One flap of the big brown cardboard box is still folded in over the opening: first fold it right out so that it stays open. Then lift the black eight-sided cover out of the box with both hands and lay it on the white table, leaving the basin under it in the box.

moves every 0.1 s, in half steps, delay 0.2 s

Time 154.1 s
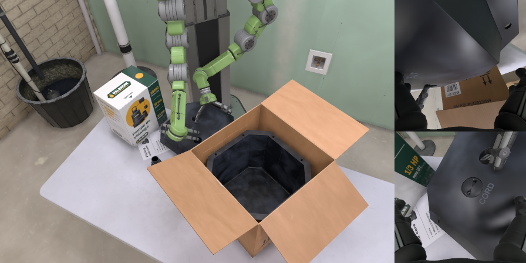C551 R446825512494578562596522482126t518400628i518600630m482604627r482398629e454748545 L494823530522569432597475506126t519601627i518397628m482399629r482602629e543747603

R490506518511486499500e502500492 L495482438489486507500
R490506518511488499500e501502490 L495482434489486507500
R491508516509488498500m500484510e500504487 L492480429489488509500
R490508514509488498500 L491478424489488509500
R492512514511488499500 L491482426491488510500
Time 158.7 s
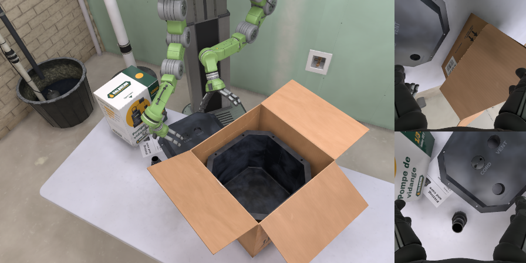C551 R428803487500597525593509465126t518400628i518600630m482602629r482398629e447741546 L504770503517578440584457467126t519601627i518398629m482399629r482602629e542734597

R499496498496500501500 L519404449511512483500
L520410441513512483500
L520416433513512483500
L521426423513514483500
L521436414511514483500
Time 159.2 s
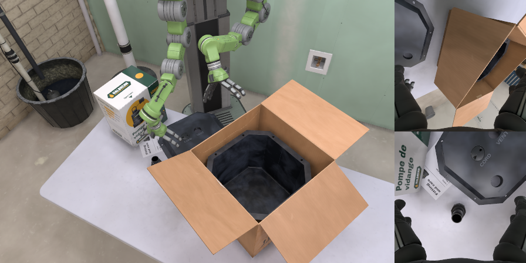C551 R426802485500598520593507465126t518400628i518600630m482602629r482398629e447742547 L509746490523582448572450453126t519601627i518398629m482399629r482602629e533722581

L521446408511514483500
L520456404511512483500
L521466400511512484500
L524478399508510488500
L526494397505508491500
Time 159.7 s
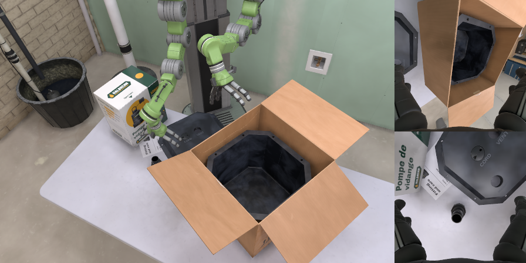C551 R427802485500598520593507465126t518400628i518600630m482602629r482398629e447742547 L515732467530584455558447438126t519601627i518398629m482399629r482602629e526707557

L530508400502506494500
L529518409499504498500
L528524421
L521526435
Re499498498 L517522449e504492459
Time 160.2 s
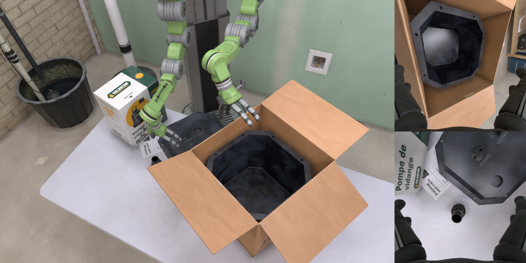C551 R427802485500598520593507465126t518400628i518600630m482602629r482398629e447742547 L522732442533585459551447432126t519601627i518398629m482399629r482602629e526695538

L509514471
hold
hold
hold
hold
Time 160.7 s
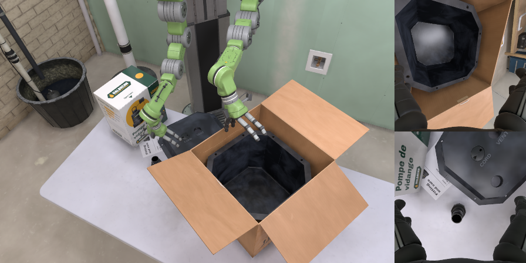C551 R427802485500598520593507465126t518400628i518600630m482602629r482398629e447742547 L525736432533584458551446433126t519601627i518398629m482399629r482602629e527694533

hold
R502498499 L503500503
hold
hold
hold
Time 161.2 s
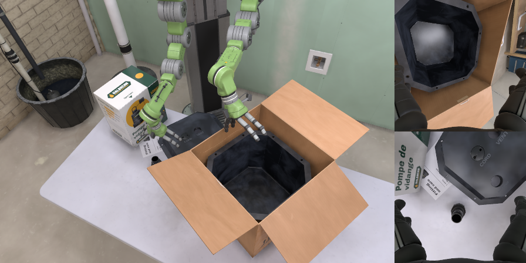C551 R427802485500598520593507465126t518400628i518600630m482602629r482398629e447742547 L525736432533584457551446433126t519601627i518398629m482399629r482602629e527694533

L501516504
L501536504
L500556506
L500564506
L500570506
L498570506
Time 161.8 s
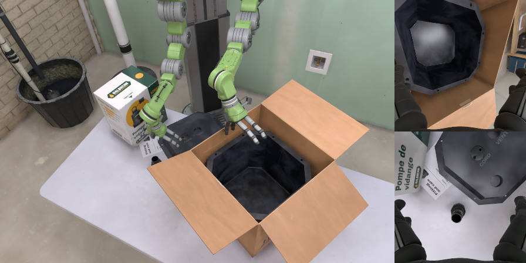C551 R427802485500598520593507465126t518400628i518600630m482602629r482398629e447742547 L525744433533584457551446433126t519601627i518398629m482399629r482602629e527700534

L498566508
L497556512
L492540519
L487522523
L482508526
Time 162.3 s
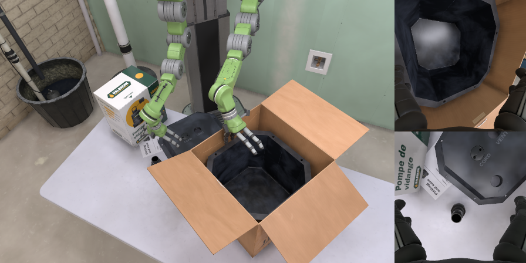C551 R427802485500598520593507465126t518400628i518600630m482602629r482398629e447742547 L524761434533584457551446433126t519601627i518398629m482399629r482602629e527708535

L481500528
L483498528
L483500530
L478500533i500494495m500494495
L477500535i500493494m500493494
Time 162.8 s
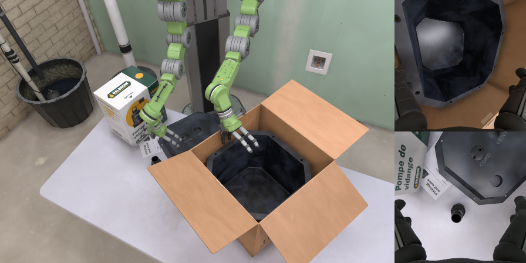C551 R427802484500598520593507465126t518400628i518600630m482602629r482398629e447742547 L520763439533584457551445433126t519601627i518403633m482403632r482602629e526712540

L477500535i500492493m500492494
L478500533i500492492m500492493
L479500529i500491492m500492493
L482500526i500490491
Li500490491m500494494
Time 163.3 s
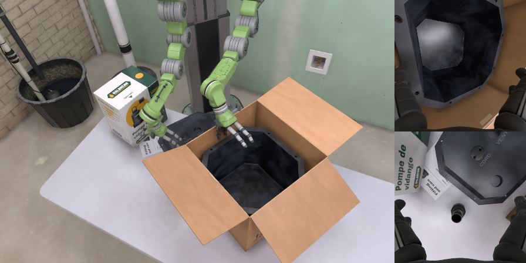C551 R427802485500598520593507465126t518400628i518600630m482602629r482398629e447742547 L515763446533584457550445433126t519601627i518402632m482399630r482602629e524716545

Li500492492m500495494
L496498507
Li500492492
L498498506
R499496504 L506490495i500491491m500493493
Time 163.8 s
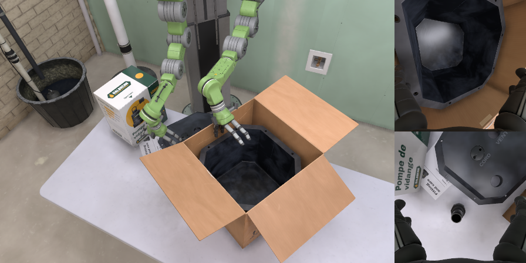C551 R427802485500598520593507465126t518400628i518600630m482602629r482398629e447742547 L514763448533584456551445433126t519601627i518399630m482400630r482602629e524716546

R496494505 L510478486
R494492507 L513456483m500497498
R494490505 L512440487i500499499
R494490505 L509420492500500500500i500501500m500499499
R494488507 L504408499i500501501
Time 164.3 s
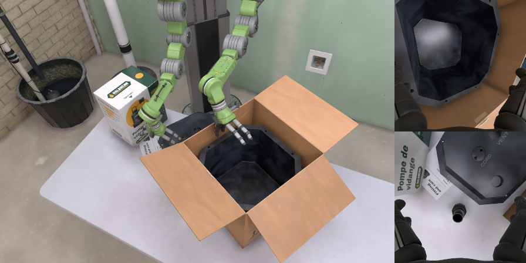C551 R425801485500598520593507465126t518400628i518600630m482602629r482398629e447741547 L516756445533584457551446433126t519601627i518397628m482397628r482602629e524711543

R491486508 L503396505
R491486508 L503394511
R491486508 L507400527497500497500
R491486508 L511410547493500494500
R491486508 L516428572490500491500
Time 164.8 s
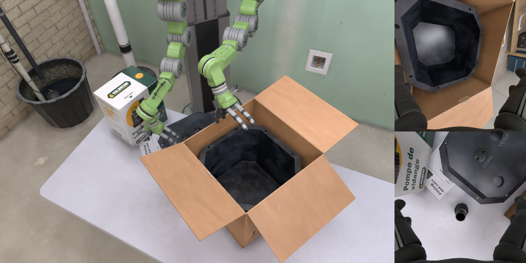C551 R423798486500598520593507465126t518400628i518600630m482602629r482398629e446740548 L517730446533583456550445433126t519601627i518397629m482399629r482602629e524701543

R491488508 L520444587486498490500
R494488507 L521458592486498490500
R494490505 L521466583488498490500
R497492503 L518472572490498491500
R497492503 L515480556492498493500
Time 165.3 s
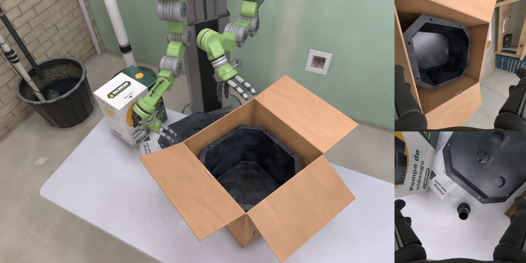C551 R421795488500598520593507465126t518400628i518600630m482602629r482398629e446739548 L521716466539575447545434440126t519601627i518397629m482399629r482602629e526708559

L509488534
L504496514
hold
L501500502501500498500
R499498502
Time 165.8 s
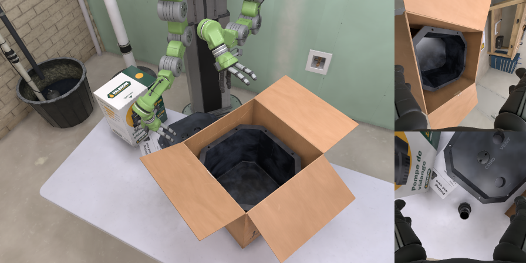C551 R421795488500598520593507465126t518400628i518600630m482602629r482398629e446739548 L523713474542572444544430443126t519601627i518397629m482399629r482602629e527711565

hold
hold
hold
hold
hold
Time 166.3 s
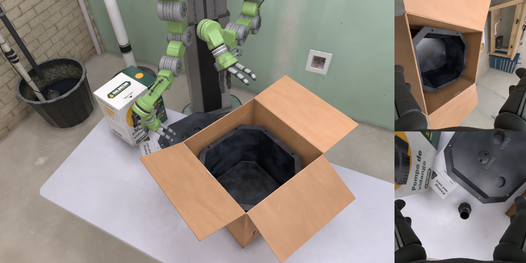C551 R420795488500598520593507465126t518400628i518600630m482602629r482398629e446739548 L523713474542571444543430443126t519601627i518397629m482399629r482602629e527711565

hold
hold
hold
hold
hold
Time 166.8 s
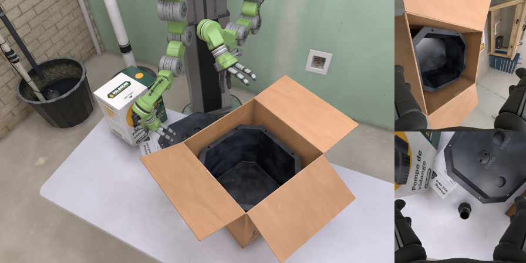C551 R420795488500598520593507465126t518400628i518600630m482602629r482398629e446739548 L523713474542571444543430443126t519601627i518397629m482399629r482602629e527711565

done
